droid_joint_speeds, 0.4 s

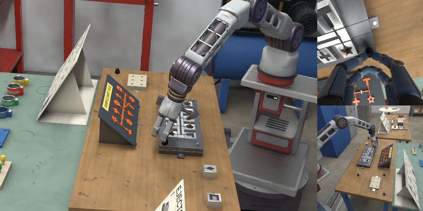R joints 15 57 62 -16 54 -14, 1005 -252 62, 7 -24 -97, 99 13 4, 7, tips 19 -12 146, 18 11 146, -18 3 146, -18 -7 146. Torso joints 396. Base. Camera 2455 261 967, -83 -30 -46, -38 92 8

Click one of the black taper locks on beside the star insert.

[0.00, 0.00, 0.00, 0.00, 0.00, 0.00, 0.92, 0.001, -0.058, 0.026, 0.003, 0.082, 0.047, 0.000, 0.083, 0.049, 0.000, -0.078, 0.045, 0.000, 0.000, 0.000, 0.000]
